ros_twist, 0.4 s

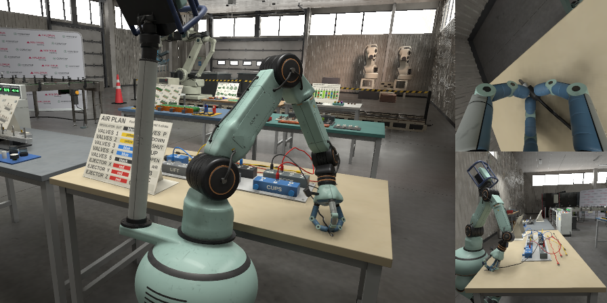R 190 -312 8, -53 -23 -82, 75 32 -58, 11, tips 0 -12 130, 13 6 133, -13 6 133. Base. Camera -805 -393 510, 88 40 -25, 42 -91 3

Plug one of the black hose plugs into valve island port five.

twist: {linear: {x: 0.043, y: 0.019, z: 0.069}, angular: {x: 0.00, y: 0.00, z: 0.00}}
gripper: {position: 0.000}
thumb: {thumb_x: 0.000, thumb_y: 0.002, thumb_z: -0.002}
index: {index_x: -0.003, index_y: 0.000, index_z: -0.002}
middle: {middle_x: 0.003, middle_y: -0.002, middle_z: -0.002}
cmd_vel: {linear: {x: 0.000, y: 0.000}, angular: {z: 0.000}}
